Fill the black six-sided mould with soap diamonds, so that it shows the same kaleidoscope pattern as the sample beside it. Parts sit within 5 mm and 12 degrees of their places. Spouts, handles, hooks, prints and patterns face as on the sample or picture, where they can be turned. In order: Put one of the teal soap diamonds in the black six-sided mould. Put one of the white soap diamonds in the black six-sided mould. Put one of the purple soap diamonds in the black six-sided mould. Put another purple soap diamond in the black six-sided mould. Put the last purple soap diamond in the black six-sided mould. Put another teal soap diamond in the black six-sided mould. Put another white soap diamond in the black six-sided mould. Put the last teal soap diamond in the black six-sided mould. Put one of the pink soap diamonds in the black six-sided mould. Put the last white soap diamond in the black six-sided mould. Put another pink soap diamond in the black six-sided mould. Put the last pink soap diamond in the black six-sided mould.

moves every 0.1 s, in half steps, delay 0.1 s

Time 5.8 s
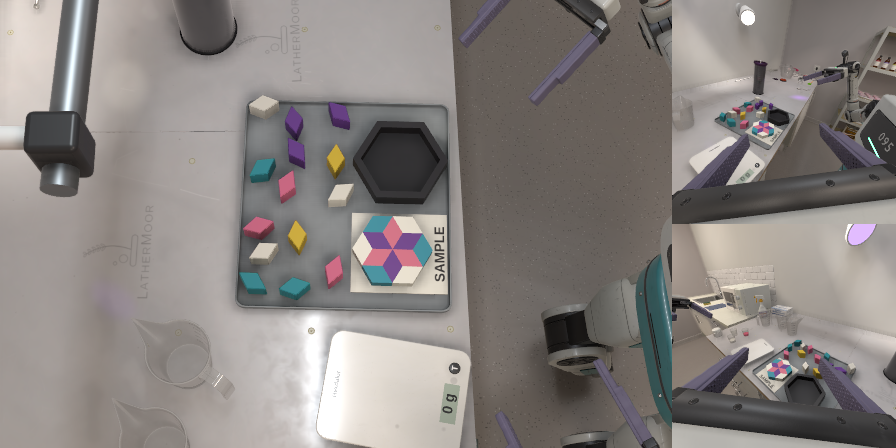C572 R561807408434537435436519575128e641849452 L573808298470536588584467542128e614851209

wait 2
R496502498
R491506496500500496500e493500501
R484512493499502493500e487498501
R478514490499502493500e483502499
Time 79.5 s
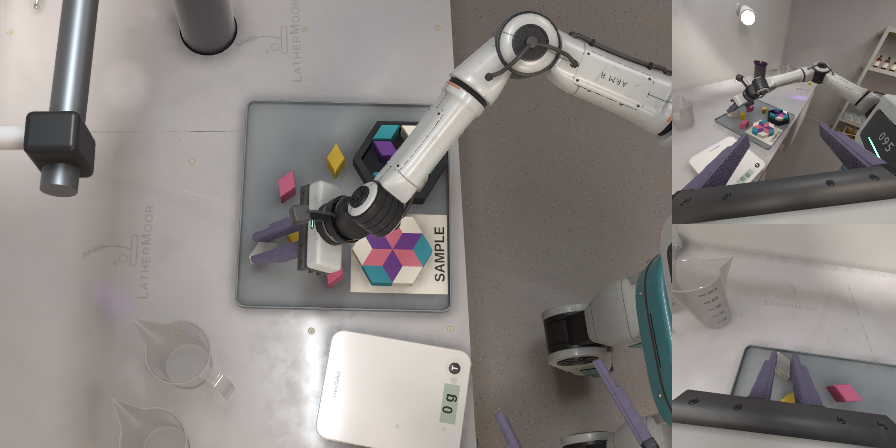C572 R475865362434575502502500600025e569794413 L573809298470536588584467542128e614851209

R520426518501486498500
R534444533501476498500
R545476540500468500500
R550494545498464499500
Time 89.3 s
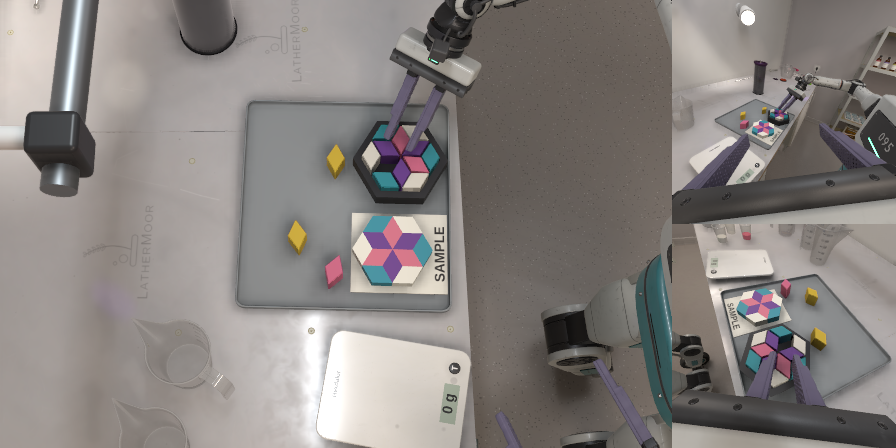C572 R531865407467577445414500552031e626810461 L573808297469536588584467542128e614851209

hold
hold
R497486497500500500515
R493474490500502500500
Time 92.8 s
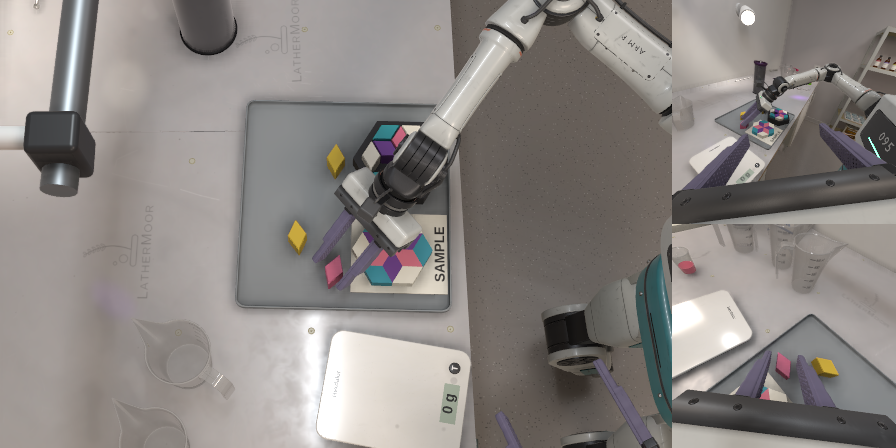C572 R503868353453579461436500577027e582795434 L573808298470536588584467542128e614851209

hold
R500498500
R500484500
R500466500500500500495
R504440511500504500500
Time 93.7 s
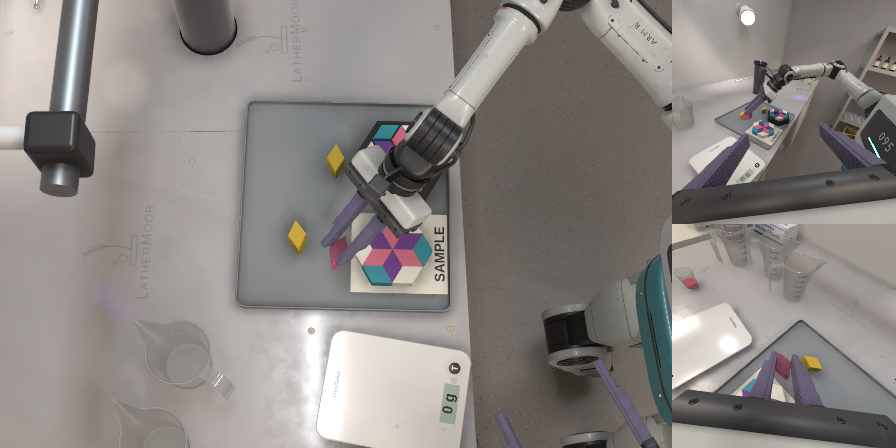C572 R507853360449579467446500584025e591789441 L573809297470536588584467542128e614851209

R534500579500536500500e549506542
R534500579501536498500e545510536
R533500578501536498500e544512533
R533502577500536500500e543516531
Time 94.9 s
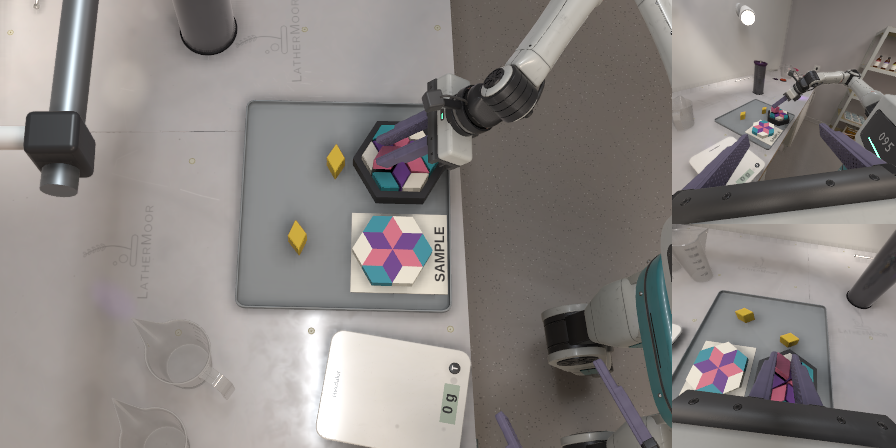C572 R523856398439579501502500600025e612797456 L573809298470536588584467542128e614851209

hold
hold
R500516500
R500530500
R500534500e496516500
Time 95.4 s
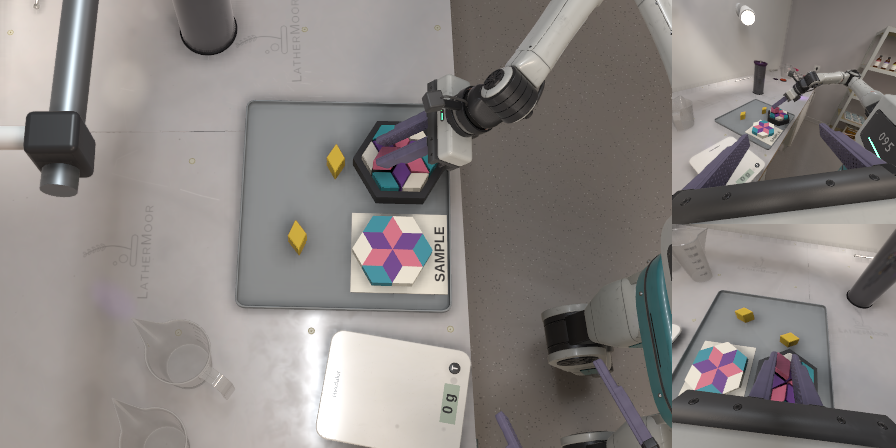C572 R523860398439579501502500600025e611798456 L573808298470536588584467542128e614851209

R500532500
R500524500
R500514500500500500510
R500508500500500500506
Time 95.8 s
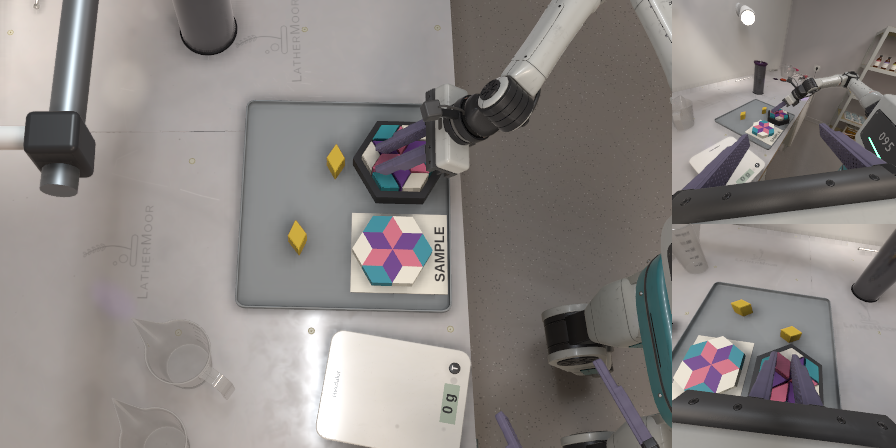C572 R523865398439579501502500600025e611800456 L573808298469536588584467542128e614851209

hold
hold
hold
hold
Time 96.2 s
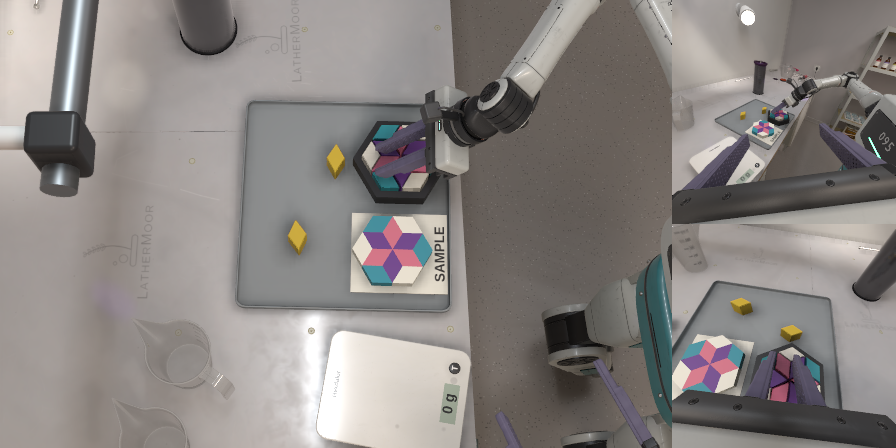C572 R523865398439579501502500600031e610800456 L573808297469536588584467542128e614851209

hold
hold
R500486500500500500540
R502468501500500500540
R504442500500500500540
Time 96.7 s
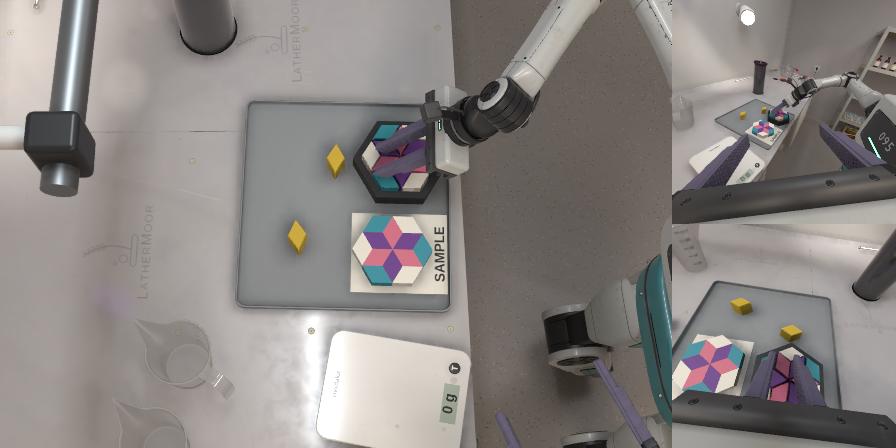C572 R523863398439579501502500600031e611800456 L573809298470536588584467542128e614851209

R514424502500500500540
R539430507500500500540
R563450511501500498540
R567474513500500500540
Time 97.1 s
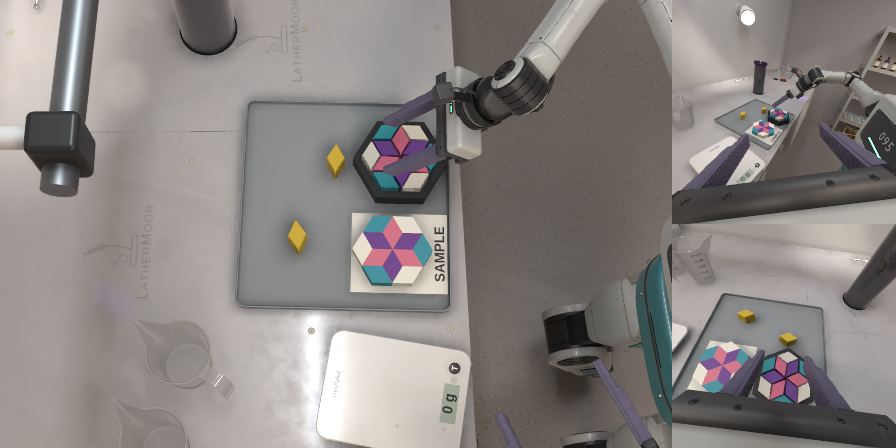C572 R530849399439579501502500600071e618801459 L573809297470536588584467542128e614851209

R557494510500500500540
R536502508501500498540
R518502504501500498540
R506500501500500500540
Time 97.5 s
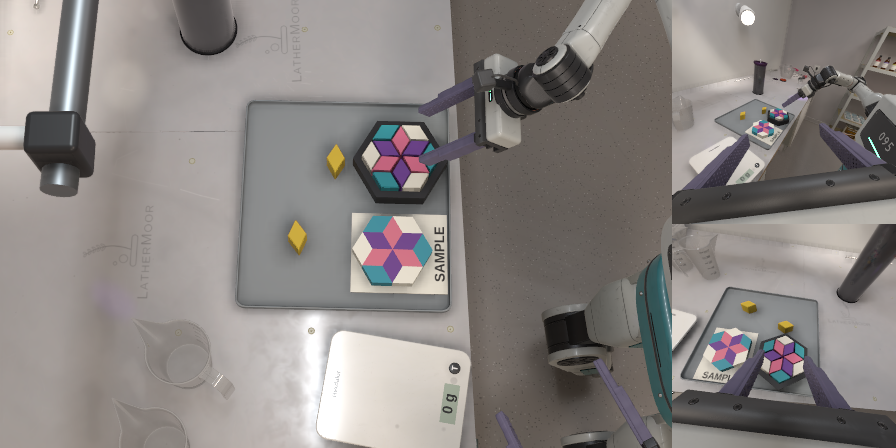C572 R540846401439579501502500600073e625805461 L573808298470536588584467542128e614851209

R502500501500500500540
R500500500500500500523
hold
hold
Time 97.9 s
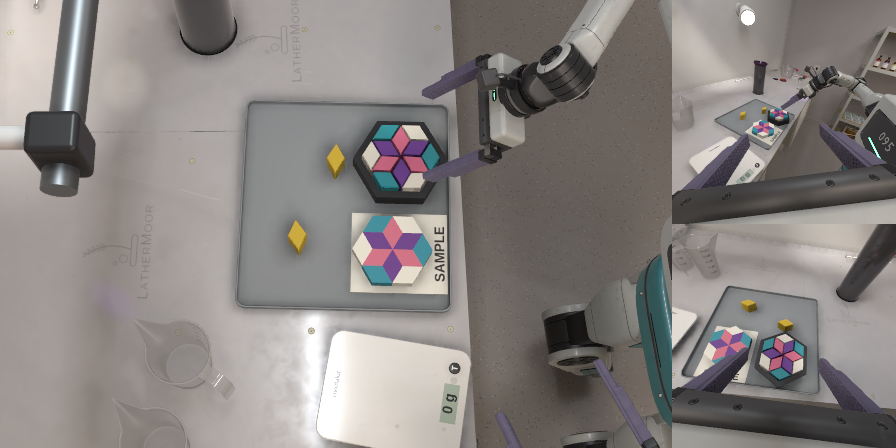C572 R541846401439579501502500600128e625806461 L573808298470536588584467542128e614851209

hold
hold
hold
hold
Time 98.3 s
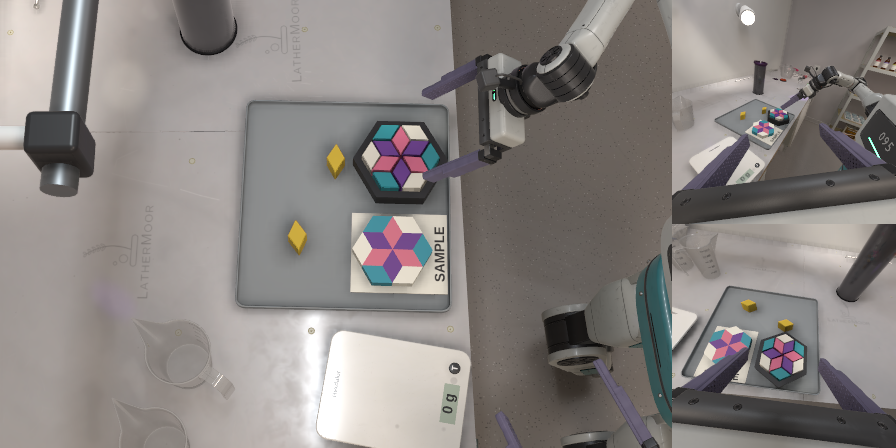C572 R541846401439579501502500600128e625806461 L573808298470536588584467542128e614851209

hold
hold
hold
hold
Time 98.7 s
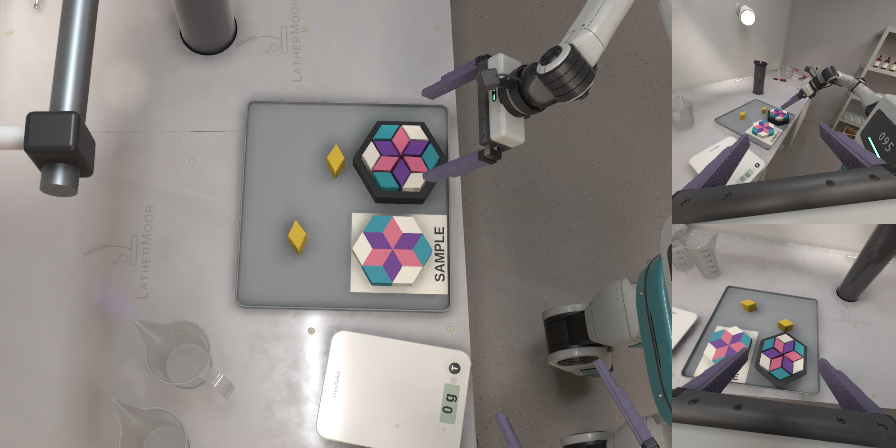C572 R541846401439579501502500600128e625806461 L573808298470536588584467542128e614851209

done
